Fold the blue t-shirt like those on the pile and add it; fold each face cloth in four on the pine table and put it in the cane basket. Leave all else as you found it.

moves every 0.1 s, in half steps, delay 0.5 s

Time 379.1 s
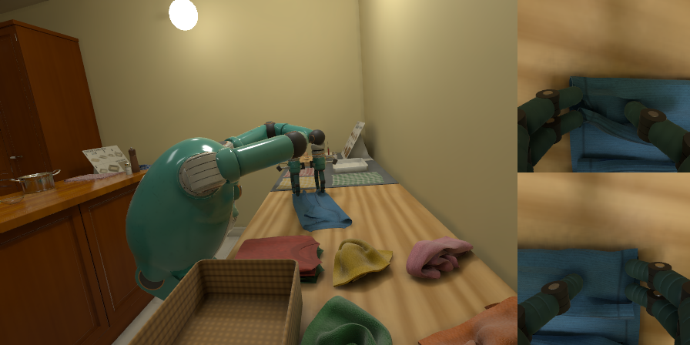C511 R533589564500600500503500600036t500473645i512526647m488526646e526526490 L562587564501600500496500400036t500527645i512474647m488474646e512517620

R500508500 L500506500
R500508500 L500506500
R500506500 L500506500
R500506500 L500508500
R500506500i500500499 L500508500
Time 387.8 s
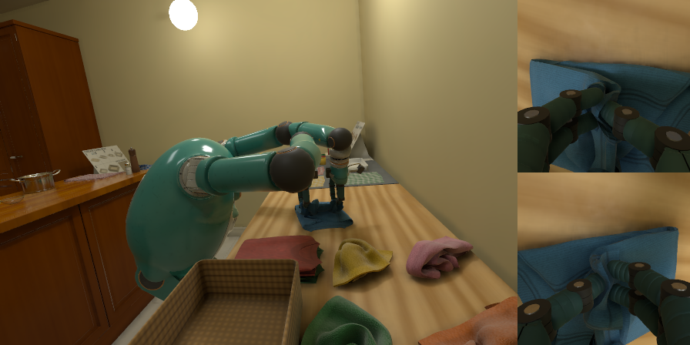C511 R530579485501594535503465594000t500493645i512510647m488510646e513529392 L560578485501594535497535406000t500505645i512491647m488489646e525518531

R498516484505500498500 L501516483504500500500
R499508493 L500508489
hold
L500500500
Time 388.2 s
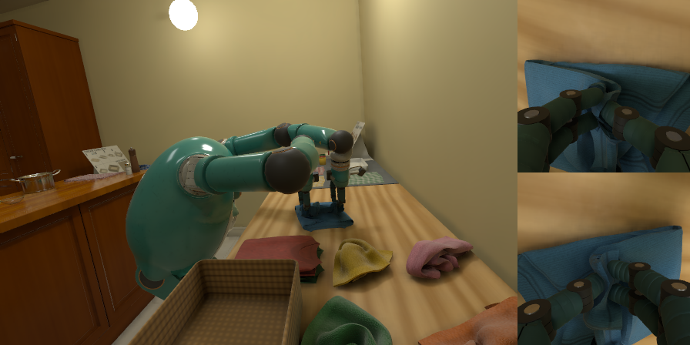C511 R529582482501592538504462592000t500494645i512510647m488510646e508529387 L559580482501592539496539408000t500505645i512491647m488489646e522522523

hold
R500500500497500501500t500530480m500477488 L500500500498500499500t500471480i500526486m500522489
R500500500490500502500t500519488i500484492m500486493 L500500500489500500500t500482488i500516491m500513493
R500500500482500501500t500496498i500503498m500503499 L500500500480500500500t500505498i500496498m500496499
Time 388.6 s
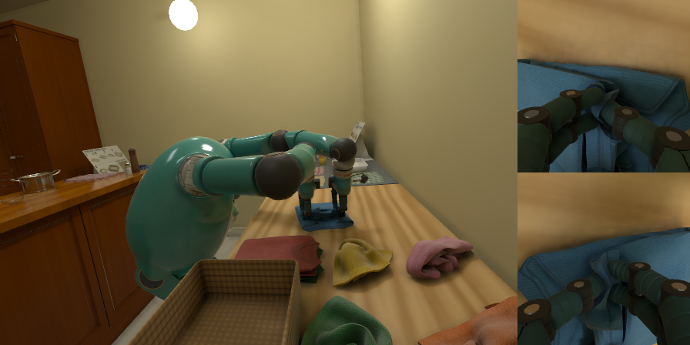C511 R529585479502591541503459591000t500494645i512511647m488510646e505529385 L559583479501591541497541409000t500505645i512491647m488489646e518525518

R500500500476500500500t500480500i500516499m500516500 L500498500476500500500t500522501i500482500m500484501
R499500497475500502500t500477501i500518500m500518501 L500498496475500502500t500525501i500479500m500482501
R499500488476500500500t500480501i500517501m500516501 L499498488477500503500t500521502m500483502
R498500479476500500500t500491501i500507501m500507501 L499500482478500501500t500508500i500492500m500493501
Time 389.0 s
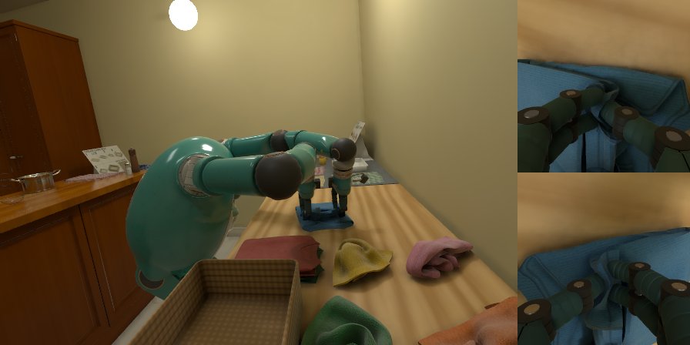C511 R529585479501592539504461592000t500494645i512511647m488510646e507530386 L559583479501592540497540408000t500505645i512491647m488489646e520524521

R499498478477500503500t500498500m500502500 L498500479476500500500i500498500
R500498480477500503500t500501500 L498498479475500502500t500499500m500501500
R498498479476500500500i500499500 L500496480475500502500
R498498479476500500500 L499496478476500500500
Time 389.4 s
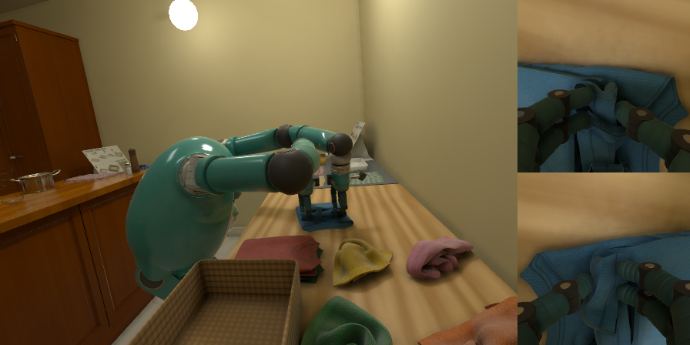C511 R529585478501598521504479598036t500472645i512526646m488526647e514529393 L559583478501598521496521402037t500528645i512474646m488473646e526520532

R498496479478500501500 L499498478478500501500
R498496479477500503500 L498496479477500503500
R498496479475500502500 L500496480475500502500
R500496480478500501500 L498496479478500501500
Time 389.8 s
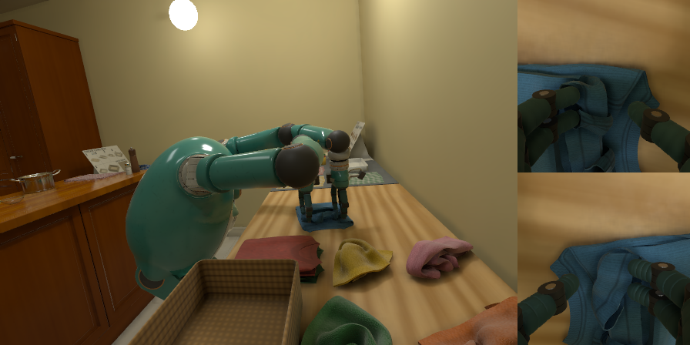C511 R529584473500600505504495600041t500470645i512529647m488528647e518527397 L559583473500600505496505400041t500530645i512471646m488471647e529521539

R500498480487500501500 L500498480487500501500
R499500478 L499498478
R499500478 L498500479
R497500481 L497500481
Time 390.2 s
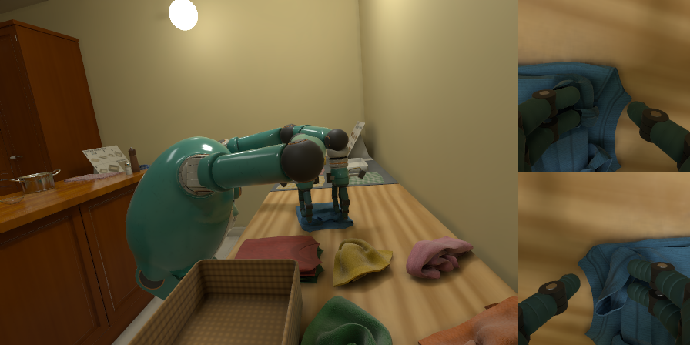C511 R529584468499599488504512599040t500471645i512528647m488528647e521525402 L559582468500599487496487401041t500529646i512471646m488471647e531522546

R498500484 L499500482
R500500485 L499500482
R500500489 L500500489
hold
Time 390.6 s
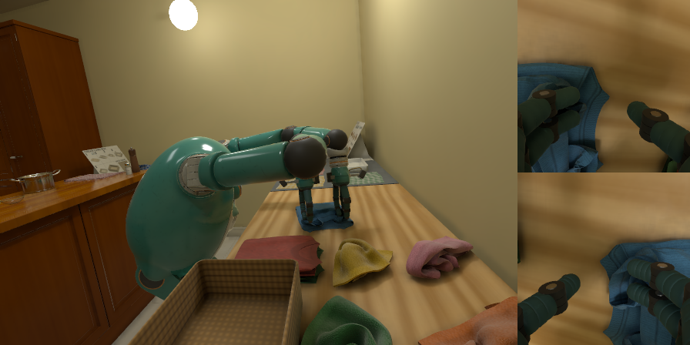C511 R529583463499598479504521598040t500471645i512528647m488528647e520525401 L559582463499598479496479402041t500529646i512471646m488472647e531523544

R500500500
hold
hold
hold
